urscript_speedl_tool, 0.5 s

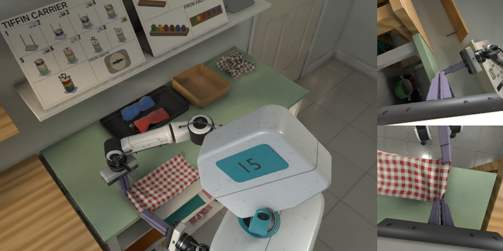R -244 1131 690, 1 100 1, -76 2 -65, 4. L -160 1149 591, -82 -7 57, 19 -97 16, 3. Base. Camera 1942, 0 74 67, 100 0 0

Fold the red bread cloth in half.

speedl(in_tool([-0.001, -0.051, -0.051, -0.11, 0.00, 0.00]), a=5) # right
rq_move(255) # right
speedl(in_tool([-0.017, 0.036, -0.004, -0.18, 0.00, 0.67]), a=5) # left
rq_move(246) # left
set_base([0.000, 0.000, 0.000])
